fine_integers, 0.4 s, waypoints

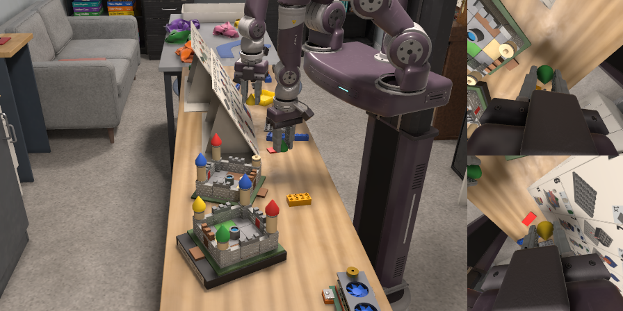R 333 -151 200, -1 0 -100, 76 -65 -1, 31. L 312 24 115, 0 -1 -100, -100 -8 0, 31. Base. Camera 940 1109 770, -35 -80 -48, -92 40 0
33332,-15089,20026,-28539,-13038,75,3059,31199,2435,11514,23018,-21333,110,3071,0,0,0

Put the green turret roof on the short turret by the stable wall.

33216,-15077,20066,-28533,-13036,78,0,34886,1905,13383,23041,-21336,171,30,-4,0,-2
